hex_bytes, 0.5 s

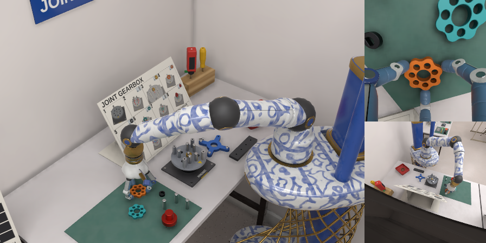R -166 1134 1044, 0 100 0, -100 0 1, 57, tips 0 -36 147, 32 18 146, -32 18 146. Base. Camera 1148, 0 62 78, 100 0 0

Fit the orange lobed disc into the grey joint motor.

800800800800800800BDB8008B37C07257807AC8DC7777A6800800800
